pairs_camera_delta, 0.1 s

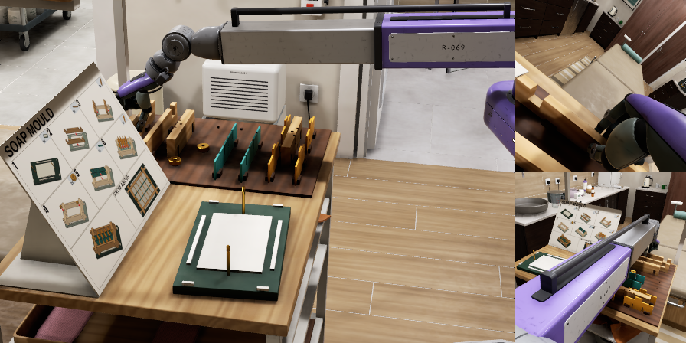R -284 -106 1973, -1 89 45, -98 -10 17, 8, tips 15 36 123, 22 59 121, 4 59 121, -9 31 78, -18 32 70. Base. Camera 851, 1 -89 -45

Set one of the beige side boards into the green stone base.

position x=+0 y=-13 z=-7 grip=-8 thumb thumb_x=+0 thumb_y=+12 thumb_z=-4 index index_x=-1 index_y=-6 index_z=-2 middle middle_x=+0 middle_y=-3 middle_z=-1 ring ring_x=+0 ring_y=+0 ring_z=-1 little little_x=+0 little_y=+0 little_z=+0
